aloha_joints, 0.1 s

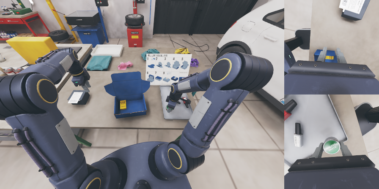R joints -6 21 -25 119 -17 36 -56, 368 -312 957, 0 0 -100, -79 61 0, 54. L joints -28 36 -38 71 1 78 -99, 541 231 1132, 0 0 -100, 100 -8 0, 32. Torso joints 580. Base. Camera 47 -18 1589, 61 -14 -78, -23 -97 0
[-0.484, 0.622, -0.657, 1.239, 0.017, 1.358, -1.728, 0.29, -0.098, 0.367, -0.441, 2.084, -0.304, 0.636, -0.980, 0.49, 0.580, 0.000, 0.000, 0.000]

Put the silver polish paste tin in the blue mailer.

[-0.482, 0.626, -0.657, 1.235, 0.018, 1.359, -1.729, 0.29, -0.211, 0.368, -0.472, 1.982, -0.255, 0.765, -0.705, 0.42, 0.580, 0.000, 0.000, 0.000]
